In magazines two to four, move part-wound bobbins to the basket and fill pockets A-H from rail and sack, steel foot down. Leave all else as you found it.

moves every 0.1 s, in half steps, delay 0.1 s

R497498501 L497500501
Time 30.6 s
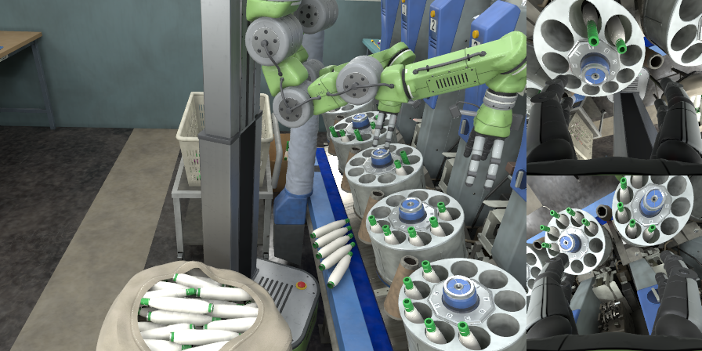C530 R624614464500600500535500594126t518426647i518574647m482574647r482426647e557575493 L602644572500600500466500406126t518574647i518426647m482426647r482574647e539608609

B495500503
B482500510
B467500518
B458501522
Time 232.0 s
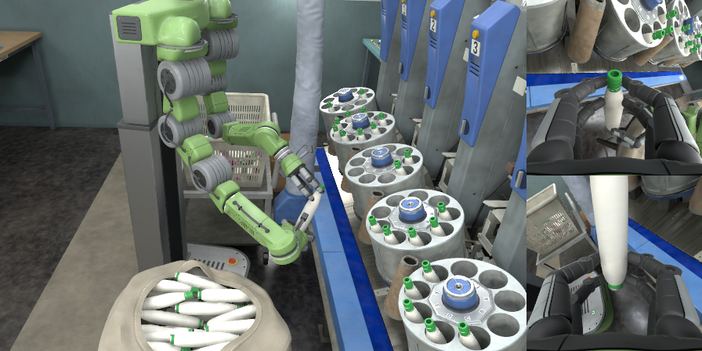C530 R533715529523546586587530460033t518476645i518524645m482522645r482480644e465659524 L547685544565555447473451417014t518514646i518485646m482480646r482519646e462669637

R499498502t500504499i500493498m500495499r500505499 Li500511496m500514496r500487496
Rt500499500i500501500m500501500r500499500 Lt500491497i500512496m500515495r500486495
Rt500499500i500501500m500501500r500499500 Lt500490496i500513495m500517494r500485494
Rt500498500i500501500m500501500r500498500 Lt500489496i500514495m500518494r500484494
Rt500498500i500502500m500502500r500498500 Li500515494m500519494r500482494
Rt500494500i500505500m500506500r500492500 L499498502t500488495i500517493m500520492r500481493
Rt500491500i500511500m500513500r500488501 Lt500487494i500518492m500522491r500480492
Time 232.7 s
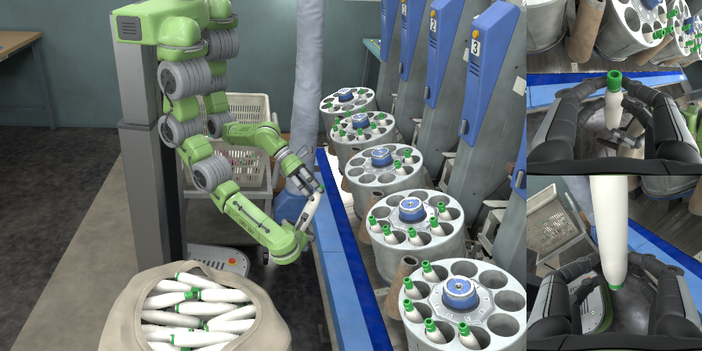C530 R533715529523546586587530460041t518471646i518528646m482526646r482476645e465659524 L547685544565555447473451417013t518514646i518485646m482480646r482518646e462669637

Rt500492501i500510501m500514501r500488502 Lt500486494i500519492m500523491r500479492
Ri500506501m500508501 Li500520491m500524490r500478491
Rm500502501r500495501
hold
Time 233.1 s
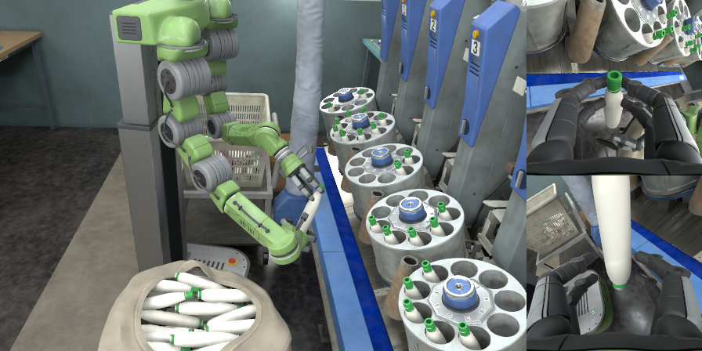C530 R533715529523546586587530460058t518463647i518537647m482537647r482464647e465659524 L547685544565555447473451417012t518513646i518486646m482480646r482517646e462669637

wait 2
R498496495
R488480465
R479462431497504503500 L500492504501500498500
R472462417488510508500e494480478 L515462517499496491500
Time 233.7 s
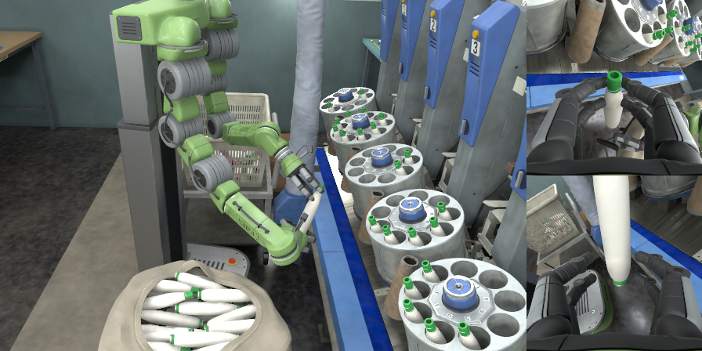C530 R532712524524546585586530460058t518463647i518537647m482537647r482463647e466656521 L547685544565555447473451417012t518513646i518486646m482480646r482517646e462669637

R468470415480516511500 L530430532500492485500
R464480420477518514500 L536414539501490483500
R461486426475518518500 L536412539499490480500
R461492432475518518500 L535414540499490480500
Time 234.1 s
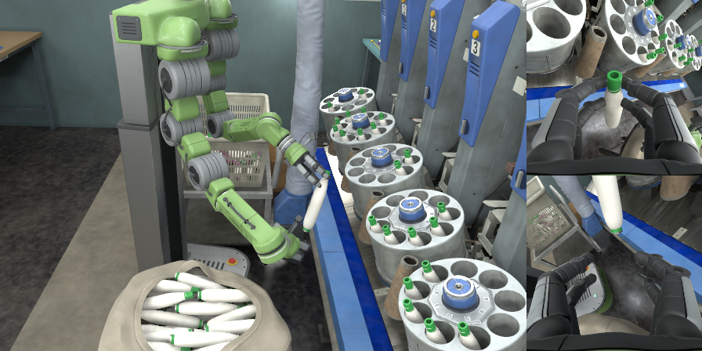C530 R524707505529560575578531445058t518463647i518537647m482537647r482463647e462653519 L554670550573547451473454415012t518513646i518486646m482481646r482517646e463667637

R458494433475520518500 L533414542501488483500
R455494436475520518500 L530414543501488483500
R453494440475518518500 L530416543501488481500
R453494442477518519500 L530414547502488484500
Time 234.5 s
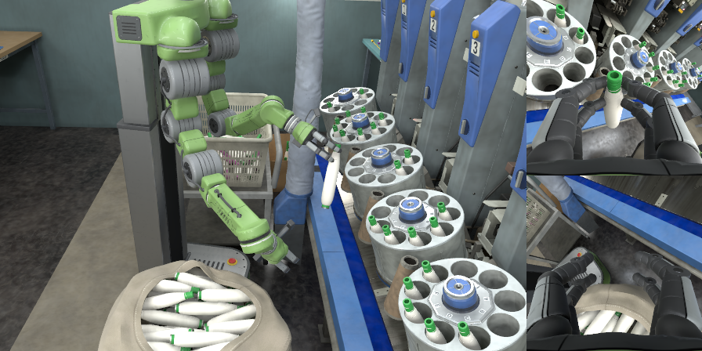C530 R515706489529576558564529429058t518463647i518537647m482537647r482463647e458651520 L562651559583537458474458413012t518513646i518486646m482481646r482517646e465665635

R452492443477518519500e490504504 L528414548504488484500
R452490443477518519500e490506504 L527418550504486484500
R451490445477520519500e490504504 L530420553506484485500
R449488446477520519500e492502503 L532426559511484485500
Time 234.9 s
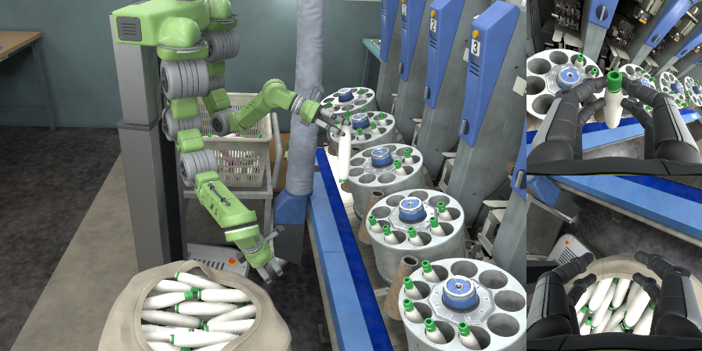C530 R504705476525588540549524416058t518463647i518537647m482537647r482463647e456652521 L569633570590528467478464409012t518513646i518486646m482481646r482517646e469662632

R448488448477520519500e493502501 L536432565513482484500
R447486450477520519500e496502500 L543442568518482483500
R447484450478520521500e496504498 L551452571520480482500
R447484450478518521500 L555466570522478483500
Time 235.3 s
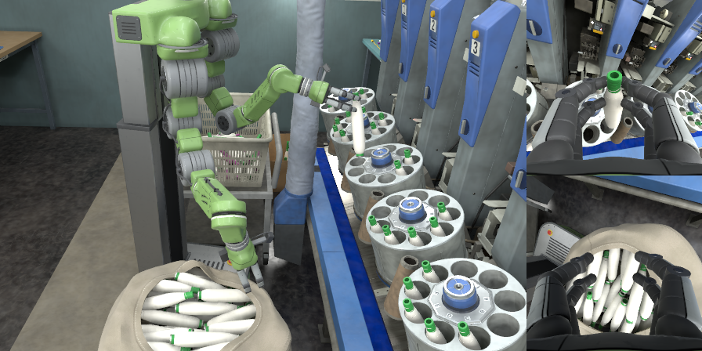C530 R492702464516596521532515406058t518463647i518537647m482537647r482463647e454653521 L579618584596520482486478404012t518513646i518486646m482481646r482517646e475659629

R444482451477518519500 L560478570524478484500
R444480451477520519500 L564492570523480486500
R448480457480520518500 L561504566522482488500
R468486474488512513500 L537506541515488491500
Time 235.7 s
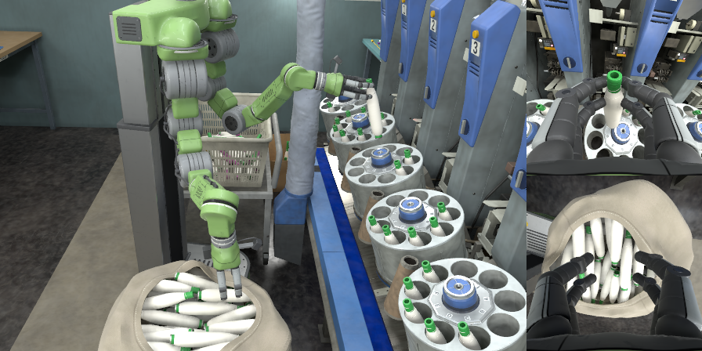C530 R480699452504600504516503401058t518463647i518537647m482537647r482463647e453654520 L593615600599510500500496400012t518513646i518486646m482481646r482518646e481659629

L511502515
hold
hold
hold
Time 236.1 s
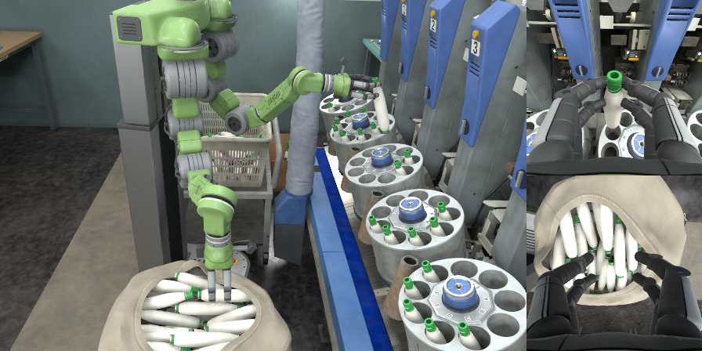C530 R477698449500600501513501401058t518463647i518537647m482537647r482463647e453654520 L596615603600507504504500400012t518513646i518486646m482481646r482518646e481659629

hold
R472516469508500506500 L514540503
R444536436519500512500 L526578504499500502500
R436556435524500516500 L530586501
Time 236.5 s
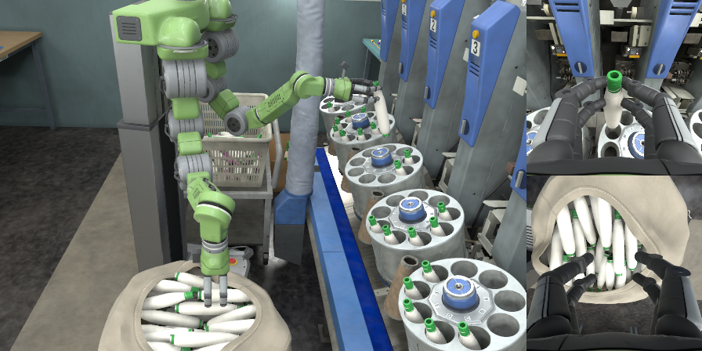C530 R472702443495600508513508401057t518463647i518537647m482537647r482463647e454652511 L599624604600508504504500400012t518513646i518486646m482481646r482518646e480662630

R437570448523500518500 L528580501
R444582473523500518500 L527582503
R457586495519500517500 L528584505
R468580509514500514500 L527586507
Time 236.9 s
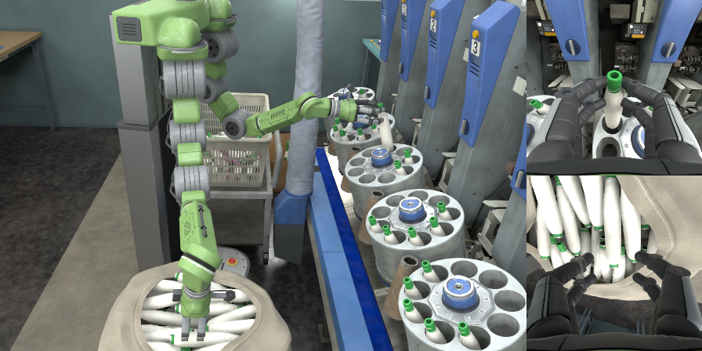C530 R460719436483595526510528405057t518463647i518537647m482537647r482463647e455652495 L606642603600508504504500400012t518513646i518486646m482481646r482518646e479666631

R479564515509500510500 L526580506
R488536513505500504500 L523566503
L516548502
L507526503
